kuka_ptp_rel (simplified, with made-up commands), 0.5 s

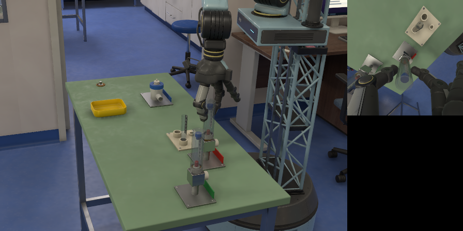R joints -39 60 40 72 -39 61 -144, 465 720 179, 0 0 -100, -68 -73 0, 32, tips 0 -30 175, 30 124 157, 0 25 177, -30 124 157. Torso joints 635. Camera 759 2028 791, -12 -90 -43, -99 12 3

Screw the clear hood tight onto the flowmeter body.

PTP_REL {A1 -0.12, A2 -0.07, A3 0.02, A4 -0.05, A5 0.05, A6 0.10, A7 0.08}
GRIP(13.3)
SET_thumb({thumb_x 0.0, thumb_y 13.1, thumb_z -4.5})
SET_index({index_x 0.0, index_y -12.5, index_z 8.8})
SET_middle({middle_x 0.0, middle_y -17.8, middle_z -7.4})
SET_ring({ring_x 0.0, ring_y -12.5, ring_z 10.0})
